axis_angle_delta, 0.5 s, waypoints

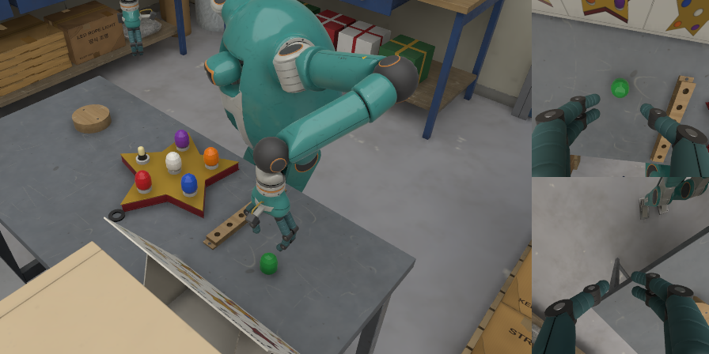R 319 -428 143, 0 1 -100, 15 99 1, 30, tips 0 -24 145, 12 23 146, -12 23 147. L 250 552 121, -1 -1 -100, 50 -86 0, 56, tips 0 37 145, 12 -36 147, -12 -36 147. Base. Camera 576 1220 948, -32 -68 -66, -91 41 1

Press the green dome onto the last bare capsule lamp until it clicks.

right position: 0.0 0.0 -0.1; rotation: -0.11 0.97 -0.20 0.1; gripper: 3.0; thumb: 0.0 0.0 0.0; index: 0.0 0.1 0.0; middle: 0.0 0.0 0.0
left position: 0.0 0.2 -4.3; rotation: 0.98 -0.18 -0.02 0.4; gripper: 5.6; thumb: 0.0 0.0 0.0; index: 0.0 0.0 0.0; middle: 0.0 0.0 0.0
base: 0.0 0.0 0.0
